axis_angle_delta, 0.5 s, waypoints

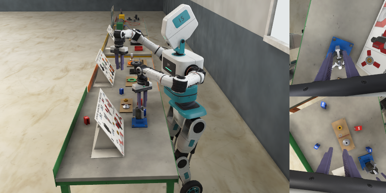R 459 -200 318, 0 0 -100, -64 77 0, 31. L 415 151 154, 0 0 -100, 99 15 0, 31. Base. Camera 1010 1657 989, -34 -84 -43, -93 38 0

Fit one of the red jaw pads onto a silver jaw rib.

right position: 0.0 -4.0 0.0; rotation: -0.74 -0.56 -0.38 0.7
left position: -0.8 -11.8 2.8; rotation: 0.00 0.00 -1.00 43.4; gripper: 6.4
base: 0.0 0.0 0.0
